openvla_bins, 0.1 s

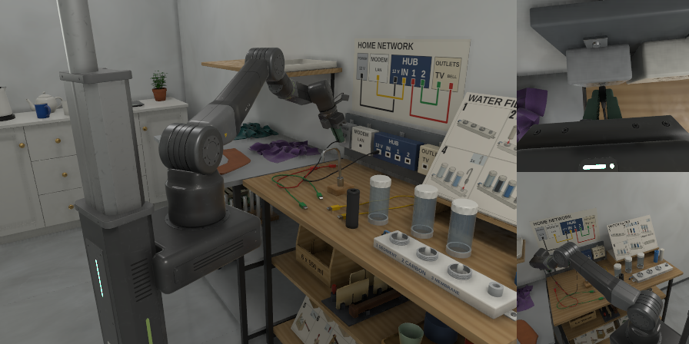R 332 -137 1686, 42 77 48, 47 27 -84, 11. Base. Camera 1344, -3 -94 -33

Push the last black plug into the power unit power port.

129 128 128 128 129 127 1 128 128 128
